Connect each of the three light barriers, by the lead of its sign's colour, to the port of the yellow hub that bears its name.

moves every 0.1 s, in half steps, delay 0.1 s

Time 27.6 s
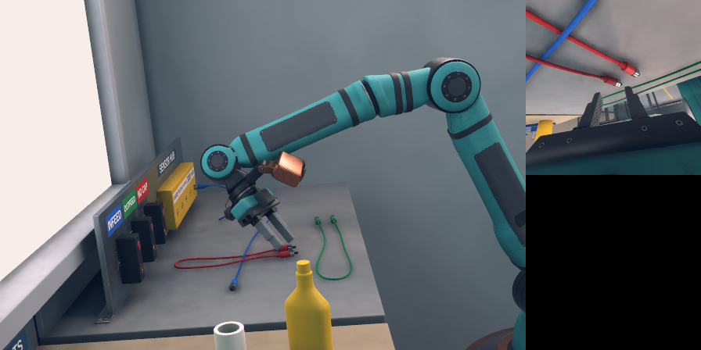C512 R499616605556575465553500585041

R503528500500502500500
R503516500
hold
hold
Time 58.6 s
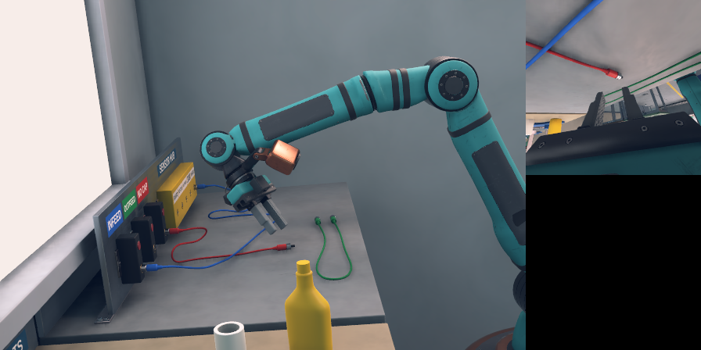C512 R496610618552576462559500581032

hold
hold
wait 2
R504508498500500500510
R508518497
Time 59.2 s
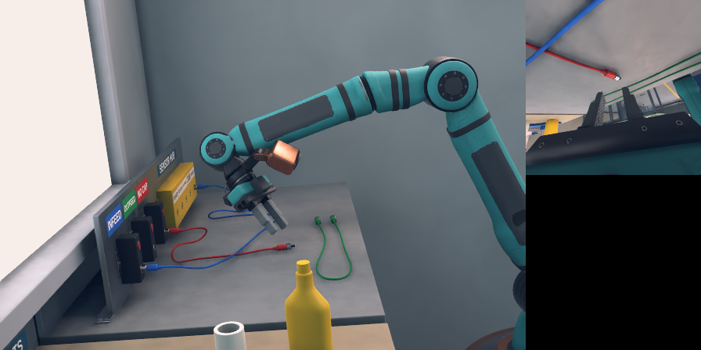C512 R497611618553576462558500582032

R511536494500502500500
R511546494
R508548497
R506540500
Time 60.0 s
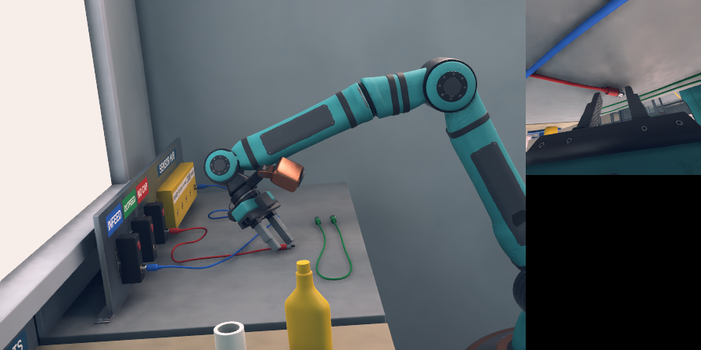C512 R498621617553576462559499581042

hold
R501498501500500500460
R501498501500500500460
hold
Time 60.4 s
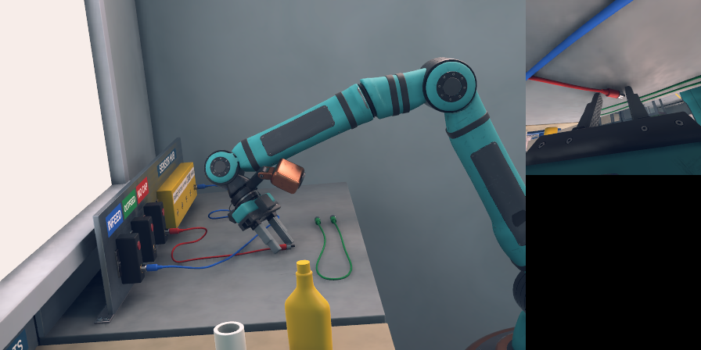C512 R498621617553576462559499581025

hold
hold
hold
R500488506499504501500
R496474510499510501500
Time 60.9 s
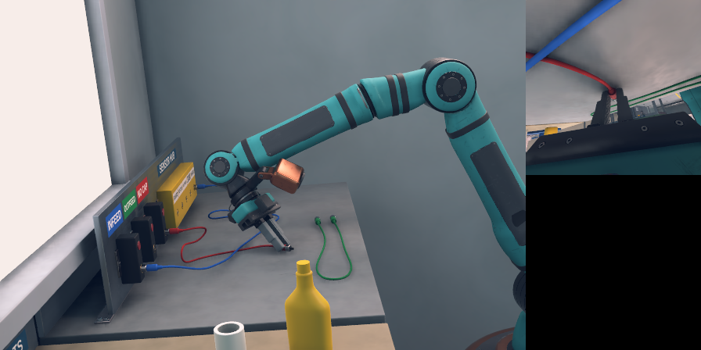C512 R498621617553576462559499581012

R489446517499520501500
R482422525500532500500
R474410530500540500500
R470412538500548500500
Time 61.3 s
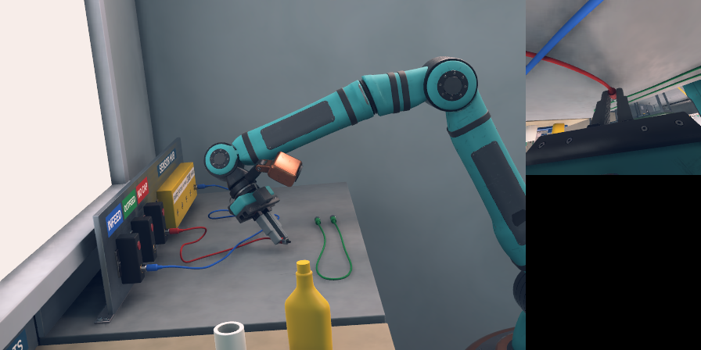C512 R496614620549576456567500574012

R469430539500550500500
R467452541500554500500
R467472541499554501500
R467486541500554503500
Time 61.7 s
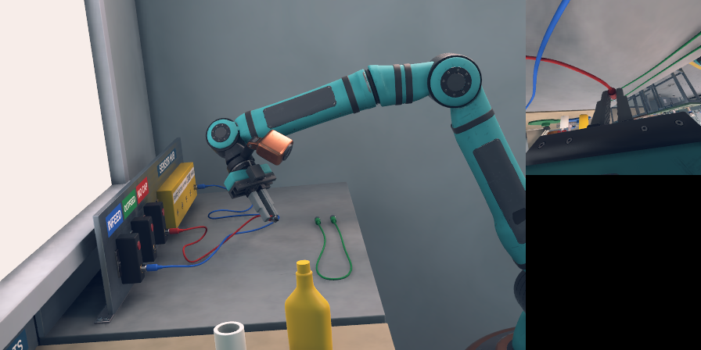C512 R491604625538576447582499557012

R469492539500554503500
R469496539501554501500
R469496539501554501500
R467498541501554501500
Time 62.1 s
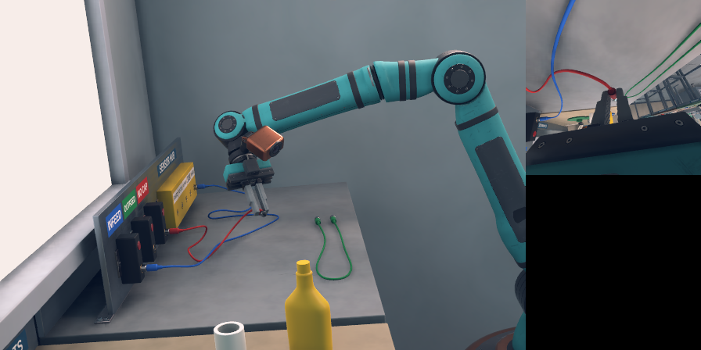C512 R485603631519576438596500528012

R466496542501554501500
R467496541500554503500
R467496541499554501500
R469498542499554501500
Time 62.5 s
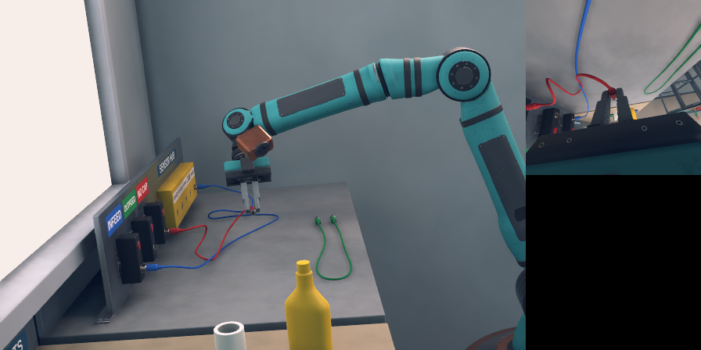C512 R480603636503576435600499504012

R467498541500554500500
R467498543501554501500
R469496542501554501500
R469496542501554501500
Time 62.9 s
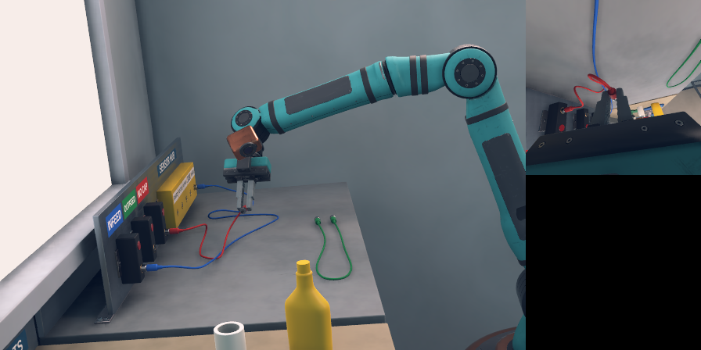C512 R475603643485576437597499476012

R467496541501554501500
R469498542501554501500
R467496543501554501500
R469496542501554501500
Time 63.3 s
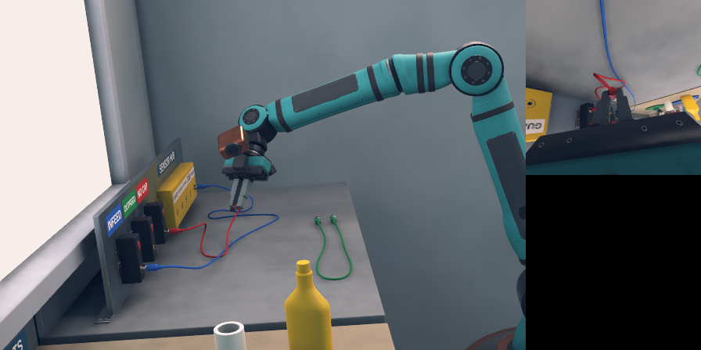C512 R470603649468576444586499449012

R467496543501554501500
R469498542501554501500
R467498543501554501500
R470496543501554501500
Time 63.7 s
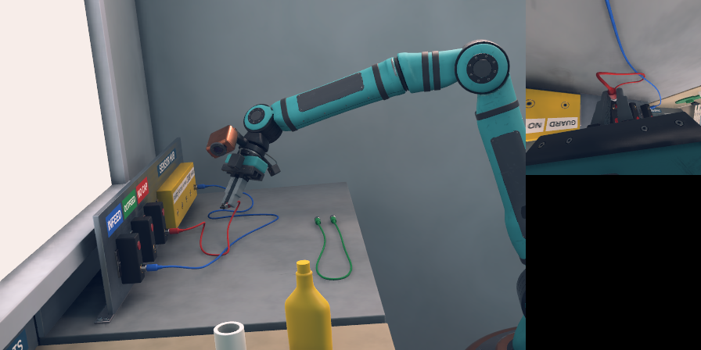C512 R465603655453576456569500427012

R469496542501554501500
R470496543501554501500
R469496542500554500500
R469496545500552500500
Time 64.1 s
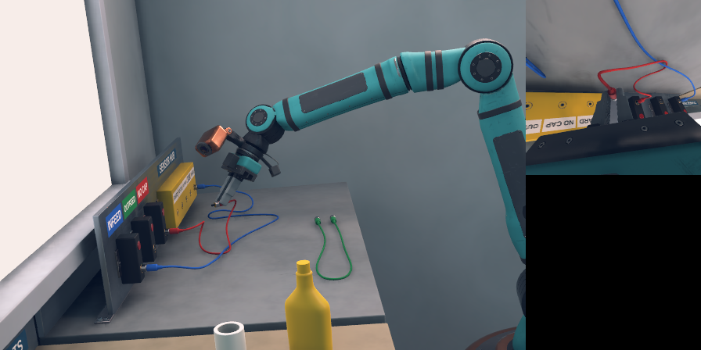C512 R459603662443577471545500411012

R469500548500552500500
R469504556501550501500
R468512569501546501500
R467518579501540501500
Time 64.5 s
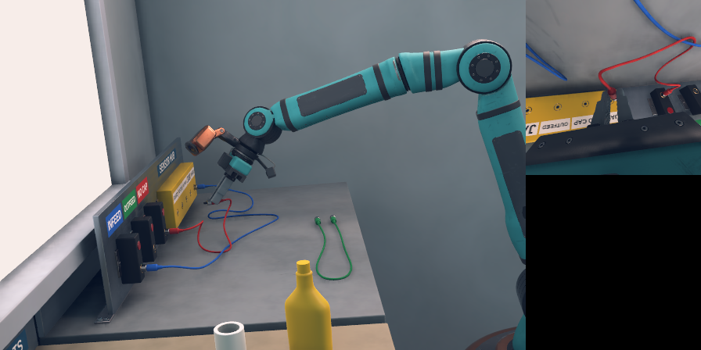C512 R454603669437577487519499402012

R464522579501534501500
R464520573501528501500
R465514552
R466506534501510501500
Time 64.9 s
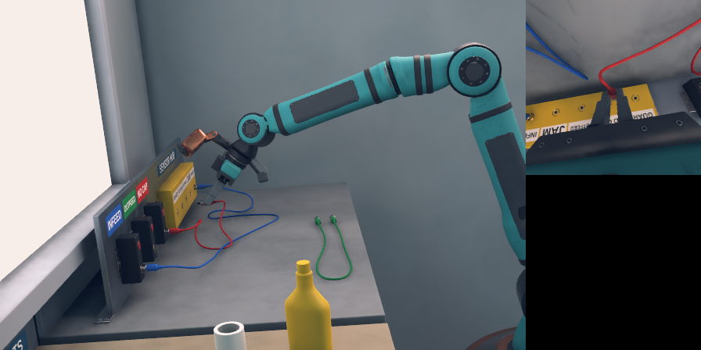C512 R449607680436577500500500400012

R472502515
R480498506500502500500
hold
hold
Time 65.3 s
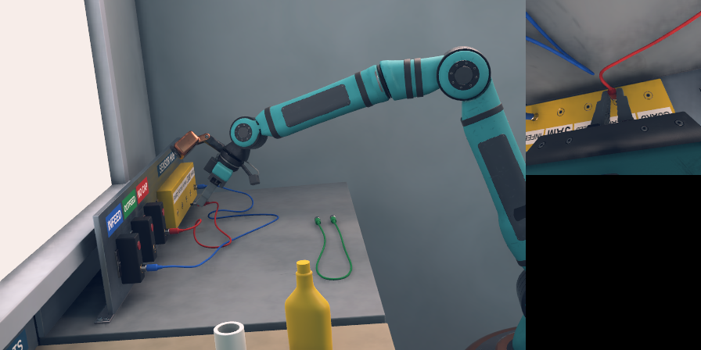C512 R444608684436576503495500400012

hold
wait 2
R493498502
R484500502
R477500503
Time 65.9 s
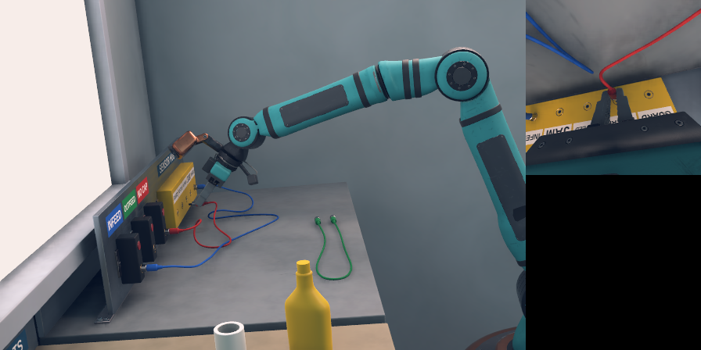C512 R443608684436577503495500400012

R476500502
R477498501
R479498502
R479498502
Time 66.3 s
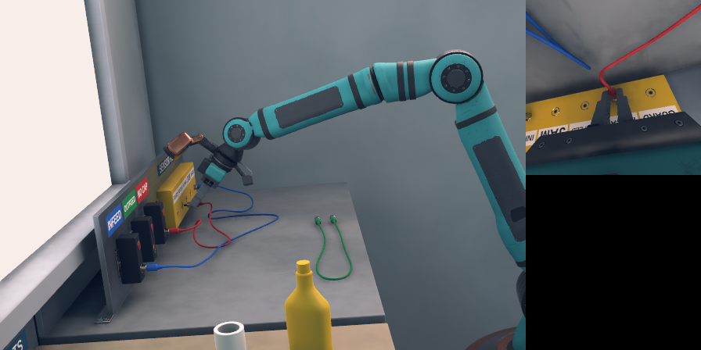C512 R439608685436577503495500400012

R476496502
R472498504
R473498502
R480498503
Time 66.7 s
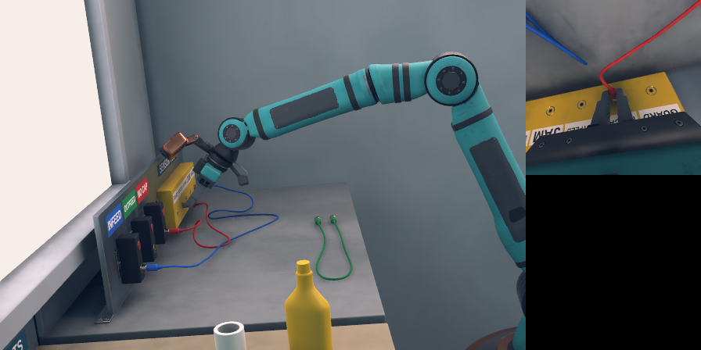C512 R436608685436577503495500400012

R480498503
hold
hold
R490498502
R497498503
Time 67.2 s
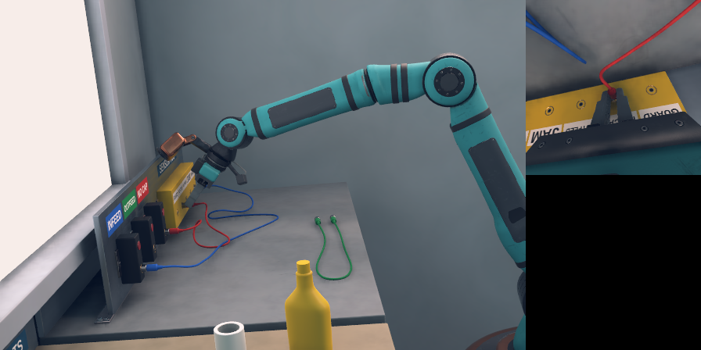C512 R436608685438578503495500400012

R503498503
R504498501
R504498501
hold
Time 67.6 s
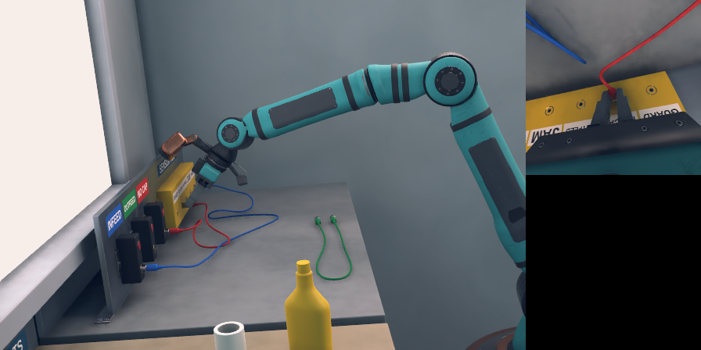C512 R436608685436577503495500400012

hold
R504498501500500500519
hold
hold
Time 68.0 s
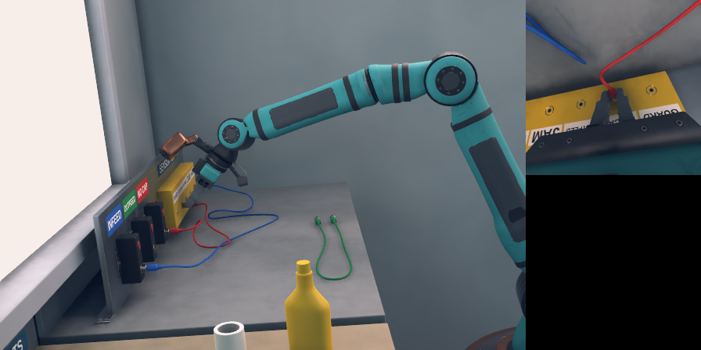C512 R436608685436577503495500400031

R503496500
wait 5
R501496499
hold
hold
R511490500501504501500
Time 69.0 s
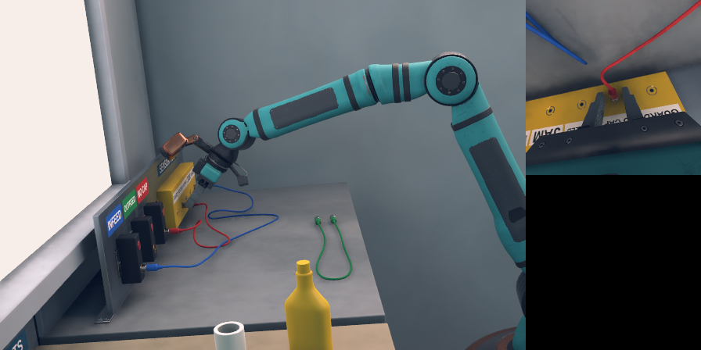C512 R436608685436577503495500400031

R523478499501506501500
R548458496501514501500
R569442494500522500500
R589446488499532501500
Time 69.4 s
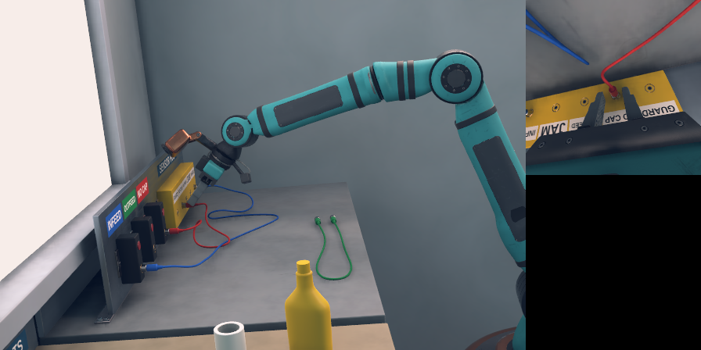C512 R441604684436576507490500401031

R599458483500542503500
R600478479502548504500
R598492474502552504500
R595500472503552503500
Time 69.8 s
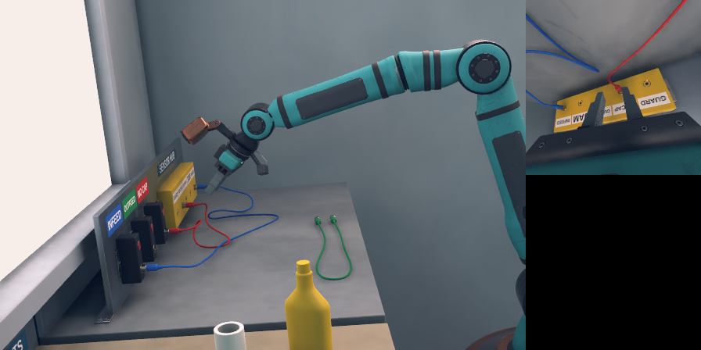C512 R454599682437576519471500404031

R595504472503552503500
R597506470503554503500
R598506472503554503500
R598506472502554504500
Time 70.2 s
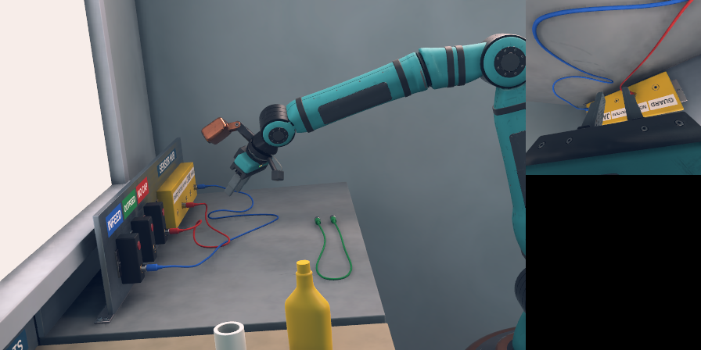C512 R469600678444574537446500416031

R598506472504554504500
R598506472504554504500
R598506472503554503500
R598506472503554503500
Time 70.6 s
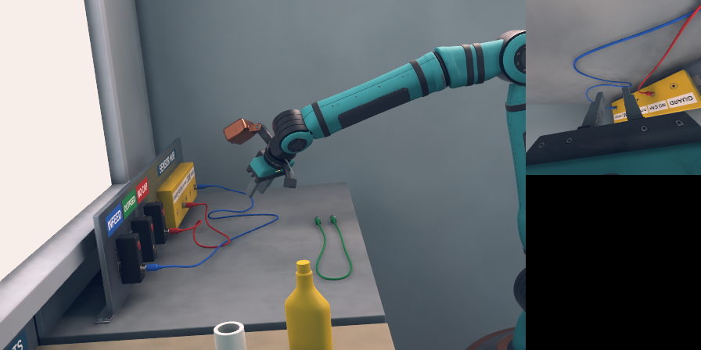C512 R483601674455572552425500434031

R598506472504554501500
R598510472504554501500
R598512469503554500500
R598520469503554500500
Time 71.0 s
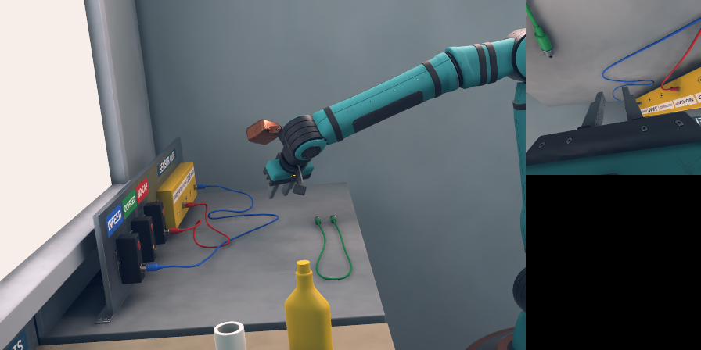C512 R498603670470570564409499458031

R598526469503554500500
R593528472504550498500
R583530474504546498500
R566526480503536497500
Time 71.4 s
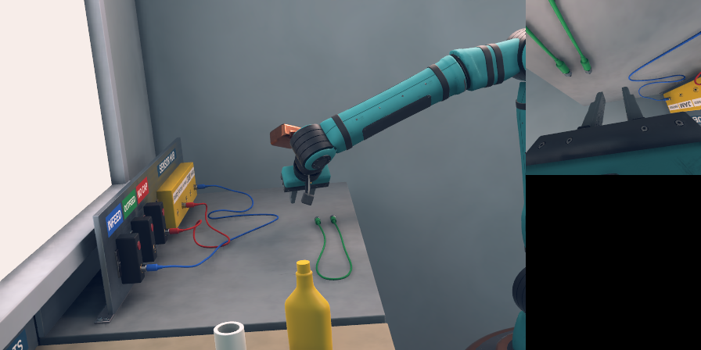C512 R512607665488569571401499484031

R550520484501528499500
R534514491499518499500
R522508494499512499500
hold
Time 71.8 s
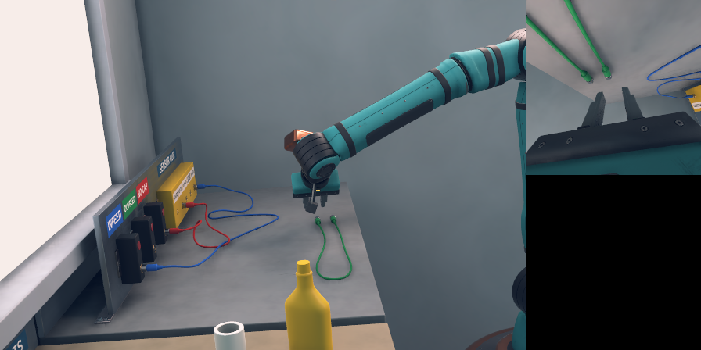C512 R520610663498568573400499498031

hold
hold
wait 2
R504508504
R504520507503500500500
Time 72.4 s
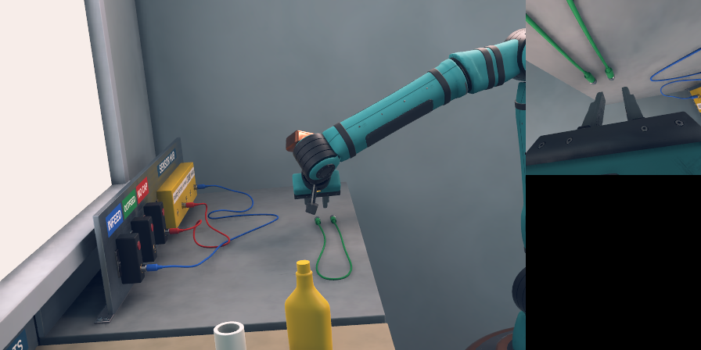C512 R521610663500568573400500500031

R505536510
R505546510
R503548508
R504542504
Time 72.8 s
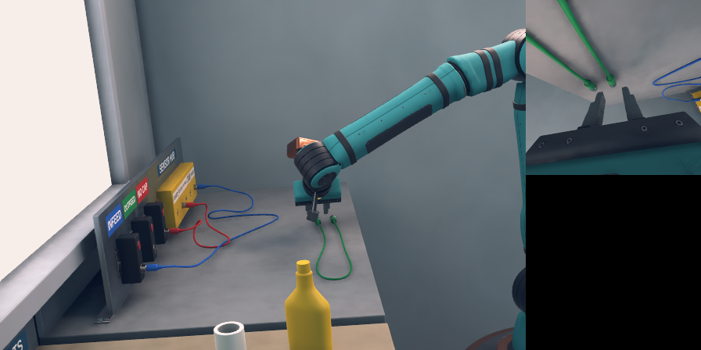C512 R521616664500567574400500500031

R503528503501500501500
R503518500
hold
hold
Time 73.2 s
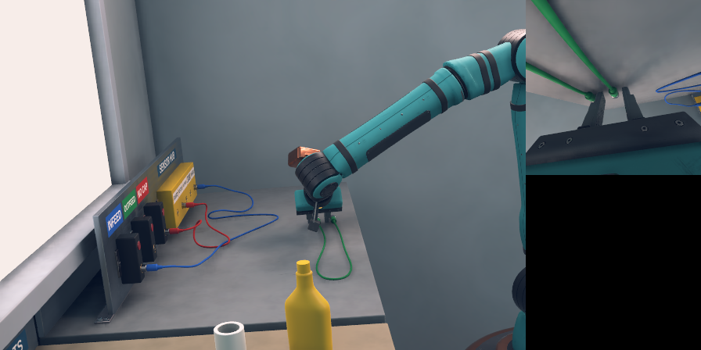C512 R521621664500567574400500500031

hold
R501498501500500500469
hold
hold
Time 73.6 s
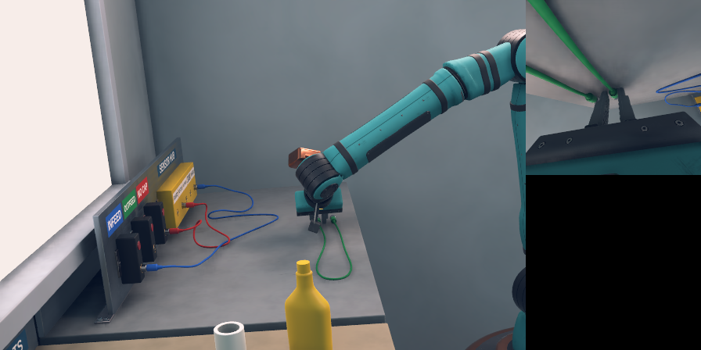C512 R521621664500567574400500500013

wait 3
R499486499500498500500
R493472493500494500500
R480442484499486501500
R467418474499480501500
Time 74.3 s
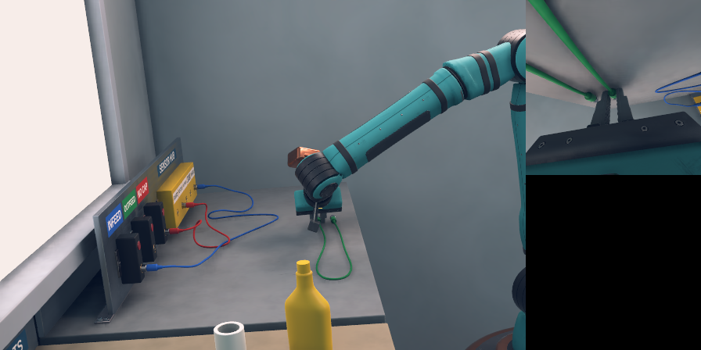C512 R521620664500567574400500499013

R448406462499470501500
R433408451497460500500
R420432439499452499500
R413458432499448499500
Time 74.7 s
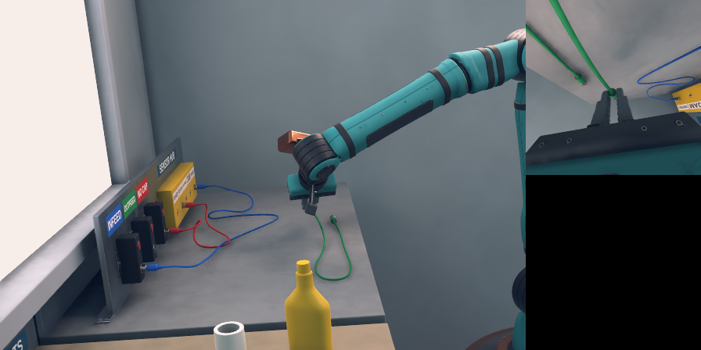C512 R514608659490567573401500486013

R409480428499446501500
R407492426499446501500
R407496426497446500500
R409498425497446500500
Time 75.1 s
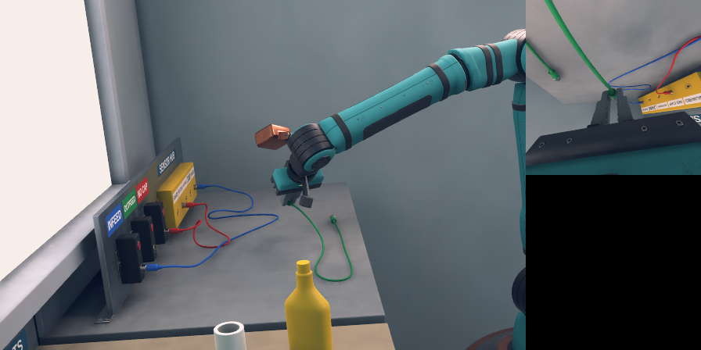C512 R500603648471568567408501460013

R407498426497444500500
R406500425497444500500
R406500425497444500500
R404498424497444500500
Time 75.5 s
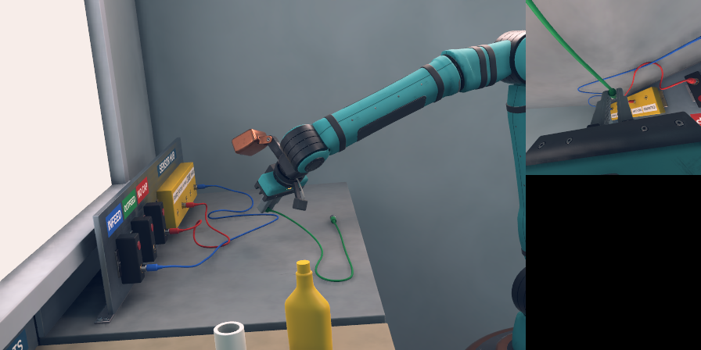C512 R484603635452569554426501433013

R402498424497446500500
R399498424497446500500
R395498425497446500500
R392500425497444500500
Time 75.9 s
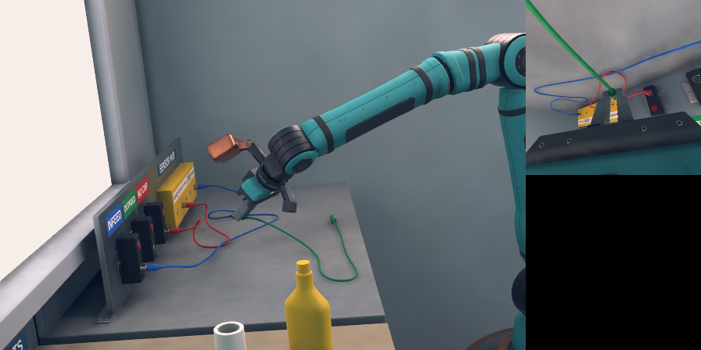C512 R471603625441570541444501417013

R390502424497446500500
R393506421497448500500
R407512415497452500500
R422518413499458501500
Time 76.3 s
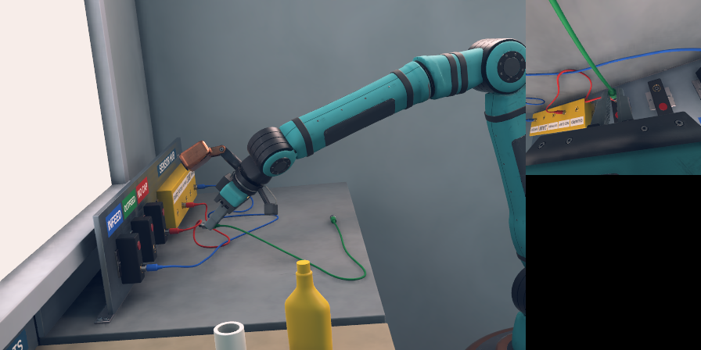C512 R455603613433571522470501405013

R438520420499464501500
R447520431499472501500
R455516452499480501500
R460508473
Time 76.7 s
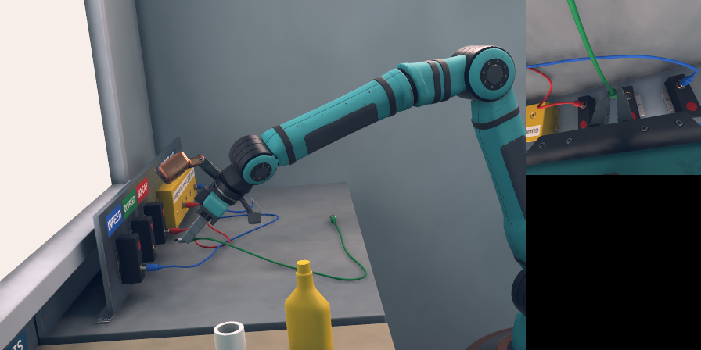C512 R443607599430571507491501400013

R470502488499494501500
R480500498
hold
hold
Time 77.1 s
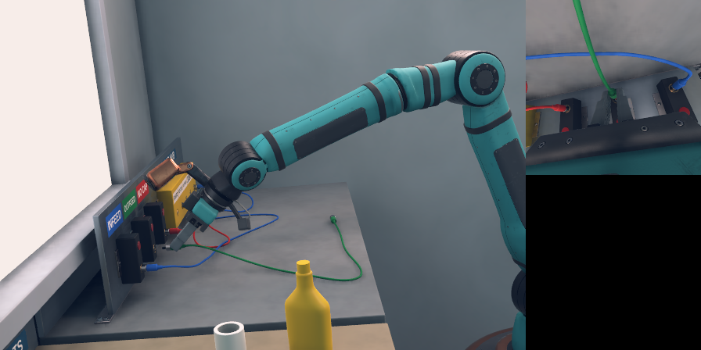C512 R438608596429571504495500400013

hold
R501496501
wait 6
R493496502
R483496503
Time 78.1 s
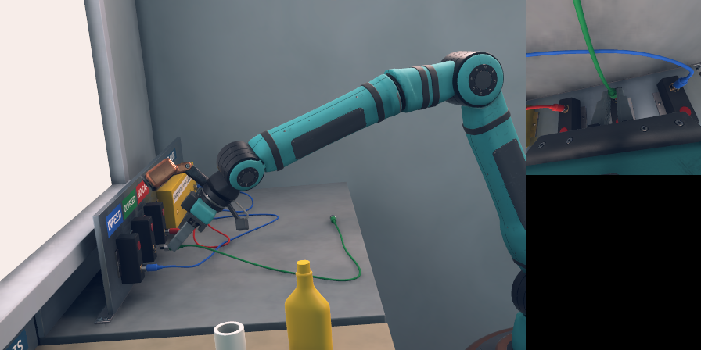C512 R437608596429571504495500400013

R477496503
R477496503
R477494503
R477494503
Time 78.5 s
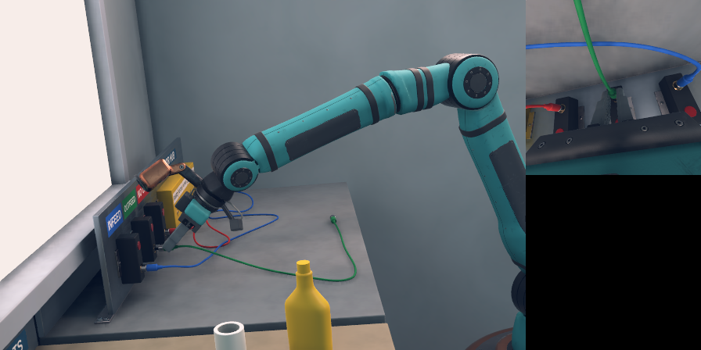C512 R434608597430571504495500400013

R475496504
R472496504
hold
hold
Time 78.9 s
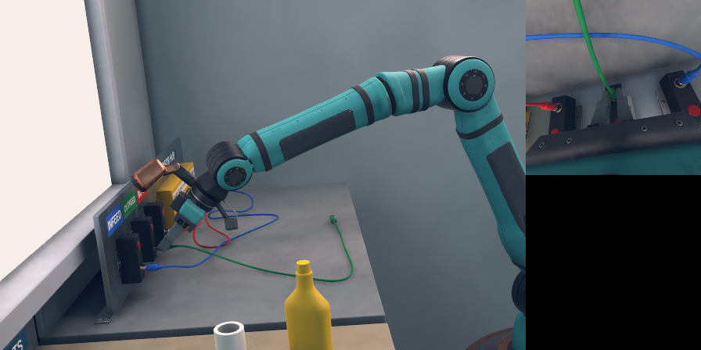C512 R432608597430572504495500400013

hold
hold
R490496502
R499496501
R503496503
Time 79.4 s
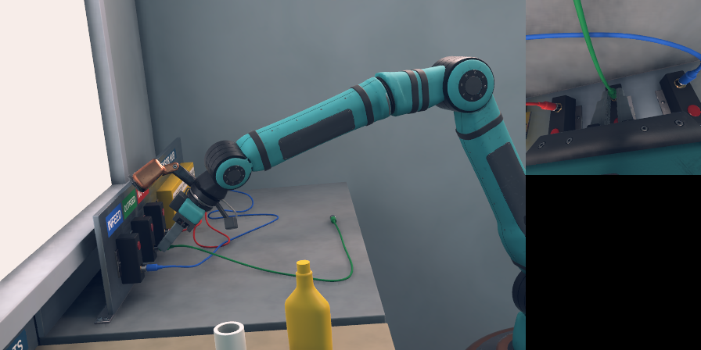C512 R432608597431572504495500400013

R504496501
hold
hold
hold
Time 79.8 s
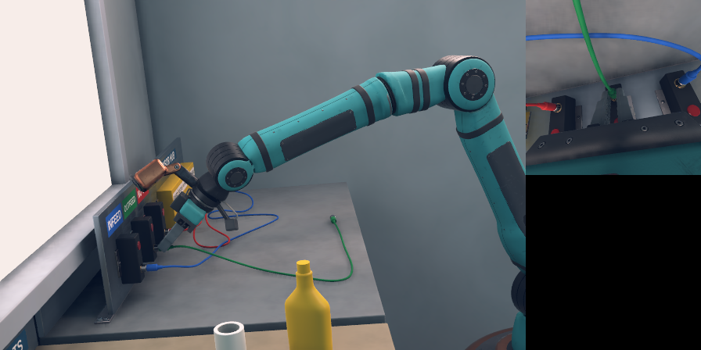C512 R432608597429571504495500400013

R503494503500500500518
hold
hold
hold
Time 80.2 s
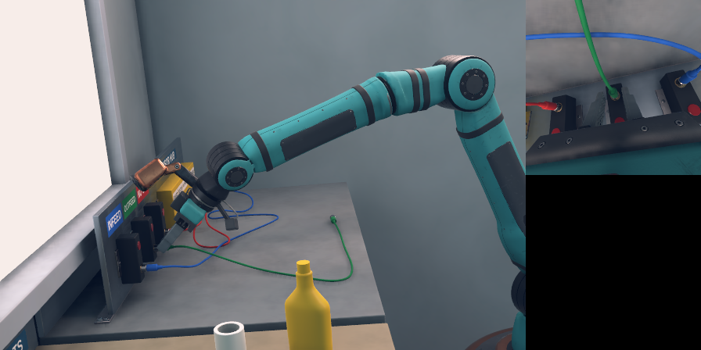C512 R432607597429571504495500400031

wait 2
R513488501500504500500
R524478501500506500500
R548458501500514500500
R571444506500520500500
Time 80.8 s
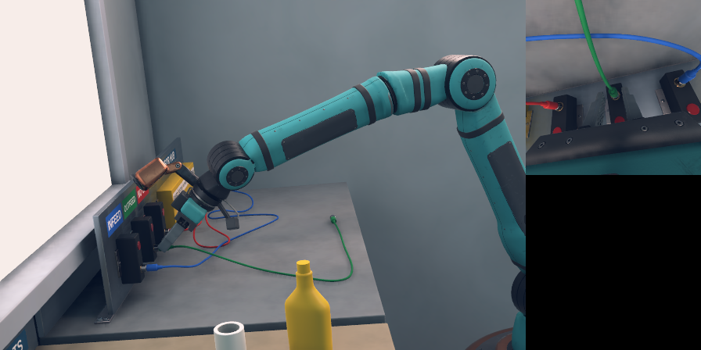C512 R433607597430571505494500400031

R591444523500530500500
R606458542501540501500
R614476563501546501500
R615492576501550501500
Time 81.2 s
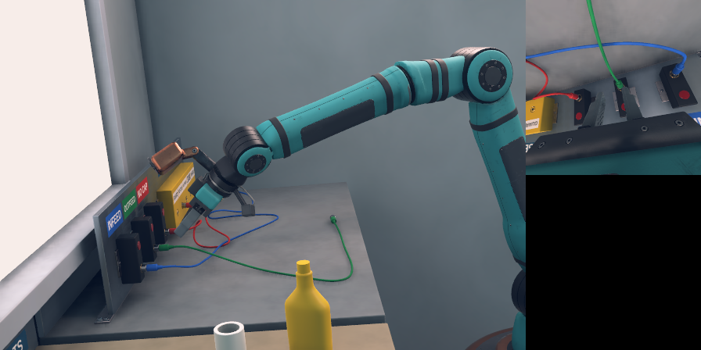C512 R447599600431571516478500402031

R618500584501552501500
R617506589501554501500
R619506587501556501500
R619508587501556501500
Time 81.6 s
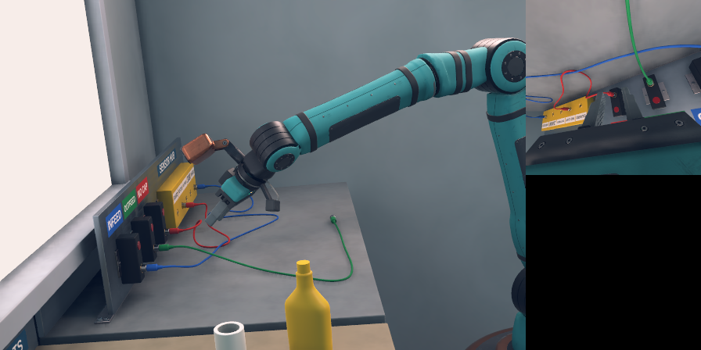C512 R462599611436570531456500410031

R620506588501556501500
R620506588501554499500
R620508588501554499500
R620508588501554499500
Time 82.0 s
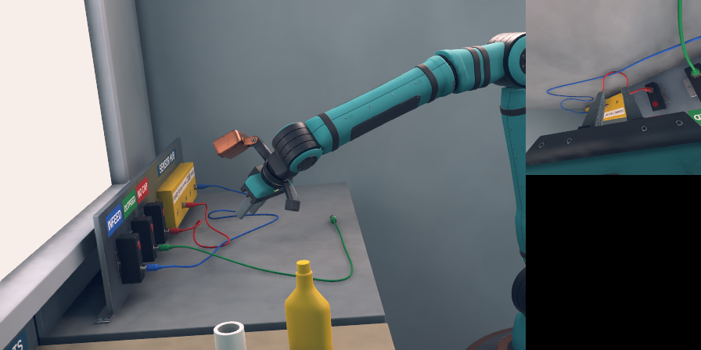C512 R479600624447569548432499426031

R620508588503556500500
R620506588503556500500
R621508587501554499500
R620508586501554499500
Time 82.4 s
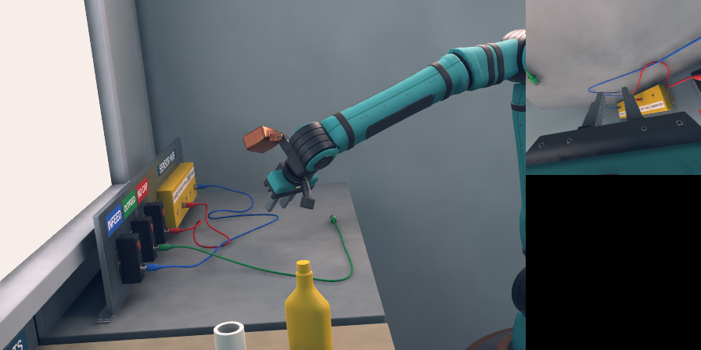C512 R499602639464569563413499451031

R621516587501554499500
R618520584501554499500
R613530579501552499500
R601532571501546499500
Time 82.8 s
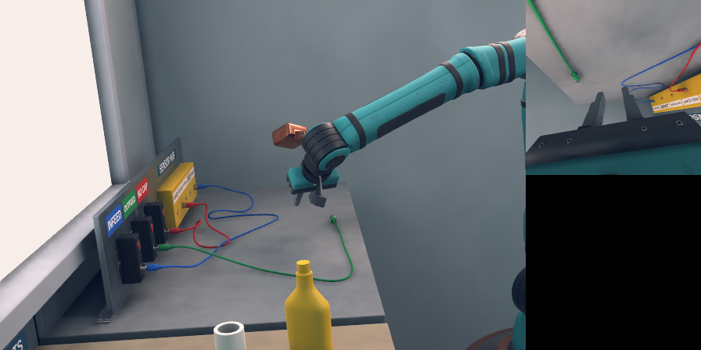C512 R514604651480569570404499473031

R581532557501538499500
R562526542501528499500
R540518527501518499500
R526512516501512499500
